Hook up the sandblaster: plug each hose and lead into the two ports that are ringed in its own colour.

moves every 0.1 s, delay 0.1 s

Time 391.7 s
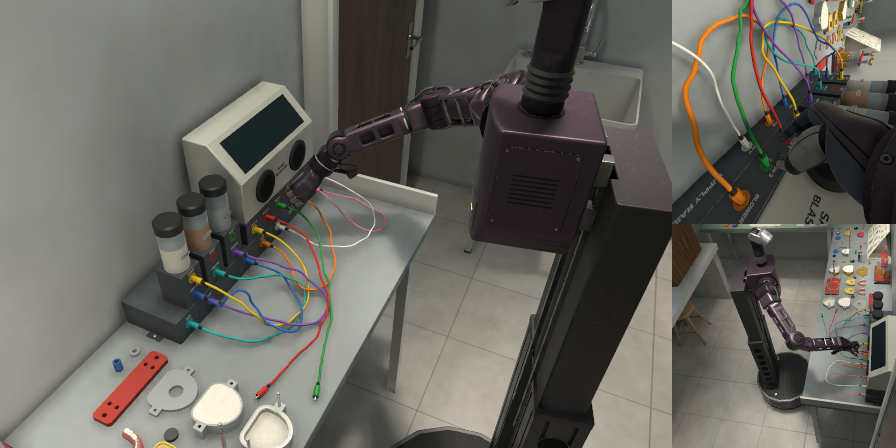C538 R478714550455576547453525415009t513524605i513555605m505536560r492534554l482534548e564647547

R535474481495510503500m500500502r500499501
R530477483496509503500l500500501
R524482487497508502500l500500501
R517486490497506501500
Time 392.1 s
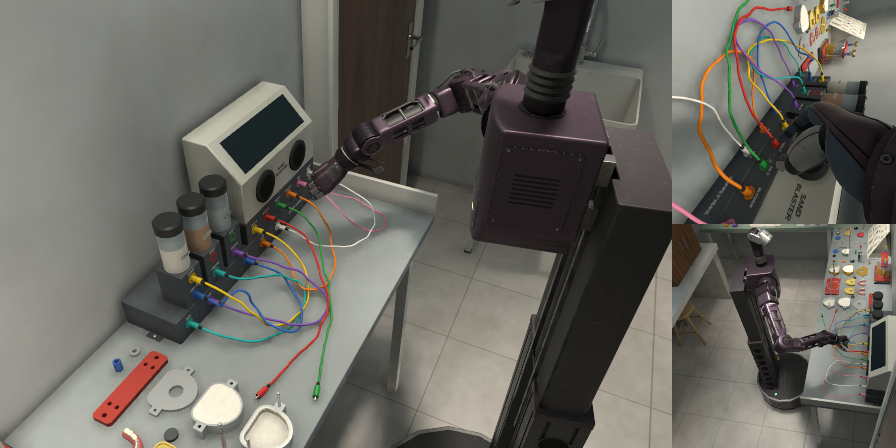C538 R492704543458577549441518421010t513523605i513555606m506536562r492534556l482533550e580639553

R509493494
R503498497500501500500
hold
R499500499
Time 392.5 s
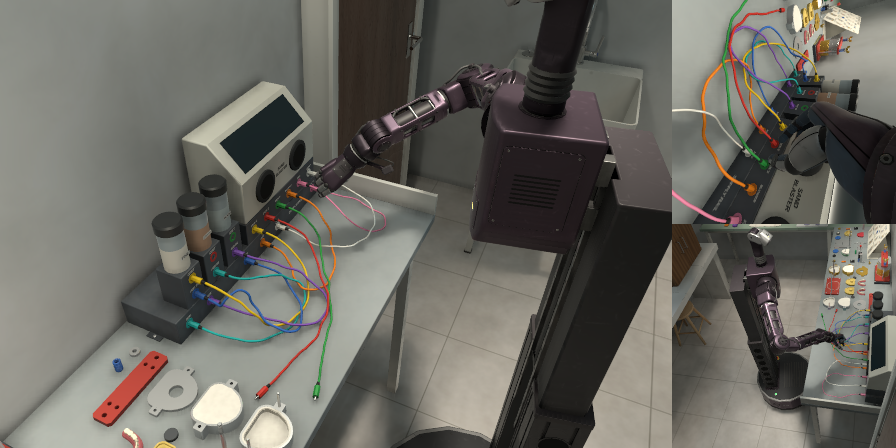C538 R496701541460577549438516423010t513523605i513555606m506536562r492533556l482533550e585637554

hold
B501505500
B504515500
B507526500
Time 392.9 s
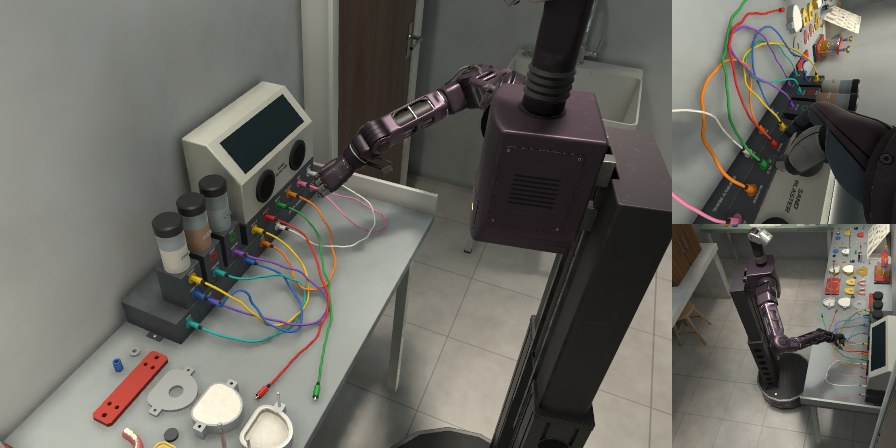C538 R495701540460577549438516423010t513523605i513555606m506536562r492533556l482533550e585637553

B509536499
B511544499
B513551500
B514556500
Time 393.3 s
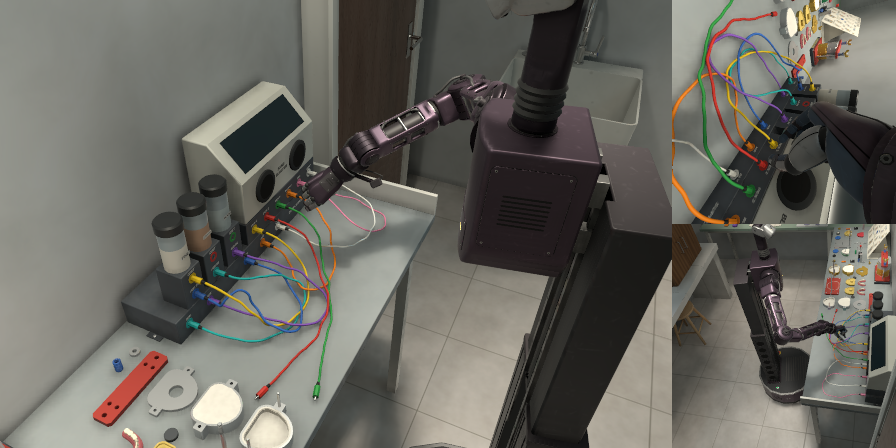C538 R487701524460577549438516423010t513523605i513555606m506536562r492533556l482533550e577637540

B515561499
B516563499
B517564499
B516562499
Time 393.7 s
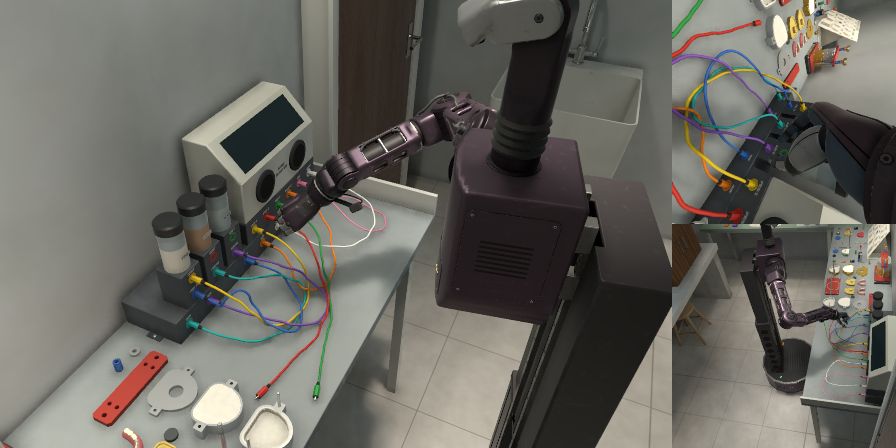C538 R474701500460577549437516424010t513523605i513555606m506536562r492533556l482533550e565637516

B515559499
B514554499
B512548500
B510540500
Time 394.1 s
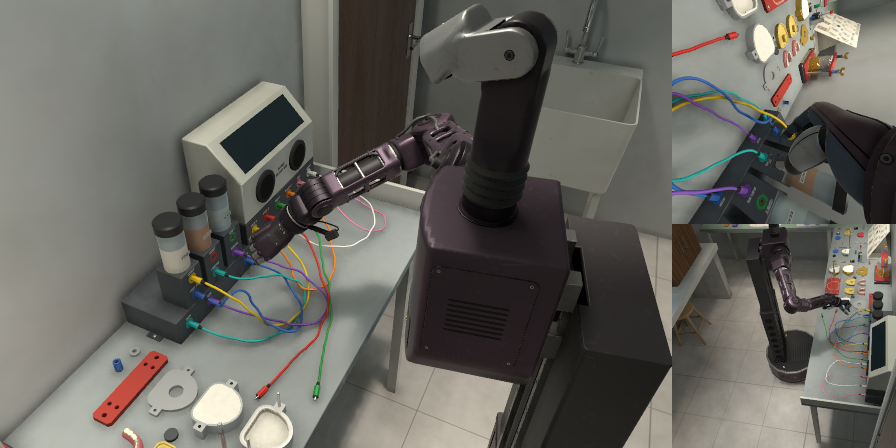C538 R461701477460577549437516424010t513523605i513555606m506536562r492533556l482533550e552637492

B508532500
B505522499
B503511500
hold
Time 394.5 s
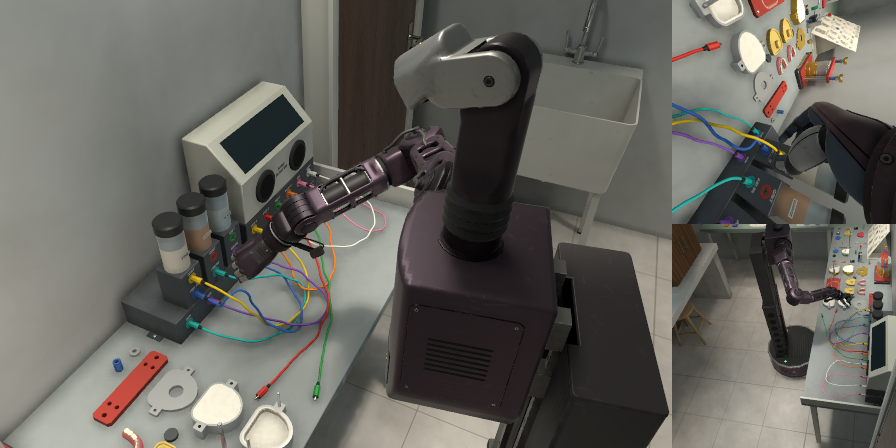C538 R455701465460577550437517424010t513523605i513555606m506536562r492533556l482533550e545637479

hold
hold
hold
hold
